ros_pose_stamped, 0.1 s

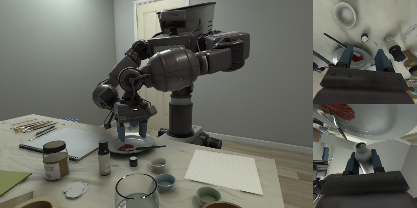R 589 61 85, -7 82 -57, -84 -35 -41, 33. L 744 167 105, 1 0 -100, 87 -50 1, 58. Camera 1169 529 318, -83 -53 -20, -54 84 -1
right_pose: {position: {x: 0.5893, y: 0.0610, z: 0.0851}, orientation: {x: -0.783, y: 0.412, z: 0.249, w: 0.394}}
right_gripper: {position: 0.0332}
left_pose: {position: {x: 0.7438, y: 0.1668, z: 0.1046}, orientation: {x: 0.866, y: 0.500, z: 0.004, w: 0.003}}
left_gripper: {position: 0.0585}

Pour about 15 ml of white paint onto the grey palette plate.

right_pose: {position: {x: 0.5892, y: 0.0608, z: 0.0854}, orientation: {x: -0.783, y: 0.412, z: 0.248, w: 0.394}}
right_gripper: {position: 0.0247}
left_pose: {position: {x: 0.7431, y: 0.1676, z: 0.1416}, orientation: {x: 0.865, y: 0.501, z: 0.003, w: 0.001}}
